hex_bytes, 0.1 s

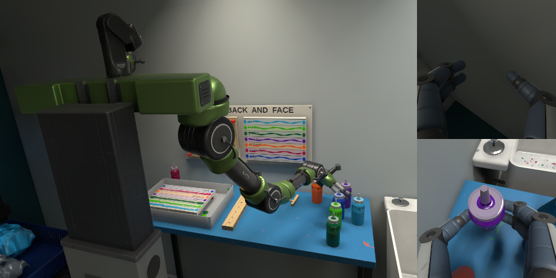R 551 732 1310, 73 68 -3, -4 0 -100, 43, tips 0 -30 144, 12 30 146, -12 30 146. L -404 30 1724, 4 -53 85, 2 85 53, 65, tips 0 41 145, 12 -41 146, -12 -41 146. Base. Camera 805, -3 30 95, 100 10 0

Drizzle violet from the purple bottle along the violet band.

8407F87B1800800800C958008008008007F18008007F280080080080080080080079B800800800800800800800800800800800800
